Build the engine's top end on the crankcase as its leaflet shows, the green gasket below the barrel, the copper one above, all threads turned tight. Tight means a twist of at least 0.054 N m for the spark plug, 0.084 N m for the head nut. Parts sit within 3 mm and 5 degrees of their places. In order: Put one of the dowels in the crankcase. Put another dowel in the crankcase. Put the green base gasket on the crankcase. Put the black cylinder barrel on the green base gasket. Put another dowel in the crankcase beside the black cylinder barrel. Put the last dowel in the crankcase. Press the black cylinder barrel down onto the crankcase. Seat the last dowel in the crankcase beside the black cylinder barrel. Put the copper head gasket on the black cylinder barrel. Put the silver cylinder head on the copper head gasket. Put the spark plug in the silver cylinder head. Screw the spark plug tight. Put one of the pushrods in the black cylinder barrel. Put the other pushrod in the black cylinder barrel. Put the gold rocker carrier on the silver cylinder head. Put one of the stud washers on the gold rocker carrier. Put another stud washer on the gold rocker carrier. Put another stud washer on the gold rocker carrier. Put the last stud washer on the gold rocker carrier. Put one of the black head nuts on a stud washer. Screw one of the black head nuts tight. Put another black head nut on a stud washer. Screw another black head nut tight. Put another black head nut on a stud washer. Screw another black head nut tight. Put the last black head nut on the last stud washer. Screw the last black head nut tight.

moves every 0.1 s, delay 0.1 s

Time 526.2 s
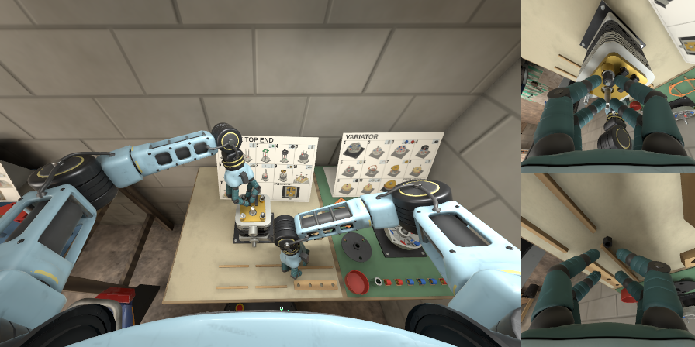C551 R530669283528594480558500582021t518481631i519519631m481518631r481481631e582581293 L486625324522594474572502569016t518516631i519483631m481489629r481510629e410567297 E500552

L502499506500426499500i500499501r500505502
L501499506500427499500m500497502
L499499506500427499500m500498501r500502501
L498499506499426499500
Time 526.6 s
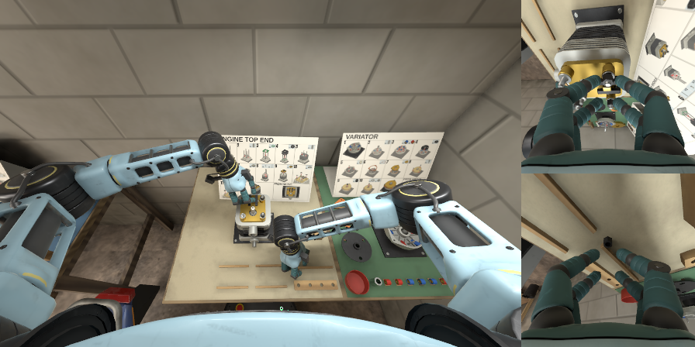C551 R530669283528594480558500582021t518481631i519519631m481518631r481481631e582581293 L487625327533594500496502600018t518517631i519483631m481485631r481515631e402568292 E500552

L497499505500426499500t500496500i500506500m500505500r500496500
L495499504500426499500m500505500r500495500e510506505
L495499503501430500500t500496500i500506500m500505500
L496499502501449500500t500499500i500502499m500501500r500499500
